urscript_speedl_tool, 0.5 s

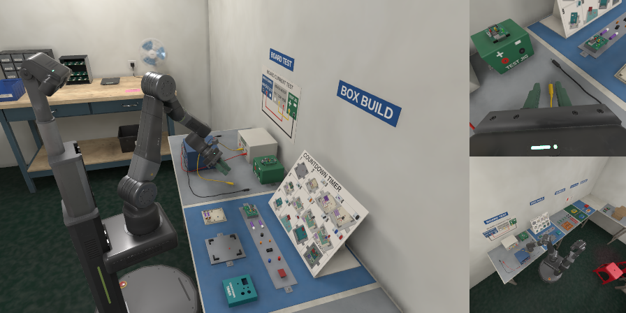R -30 791 1221, 72 64 -26, -34 1 -94, 30. Base. Camera 1715, 1 50 87, 100 -1 0

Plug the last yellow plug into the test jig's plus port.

speedl(in_tool([-0.018, 0.001, 0.021, 0.00, 0.00, 0.00]), a=5)
rq_move(185)
set_base([0.000, 0.000, 0.000])
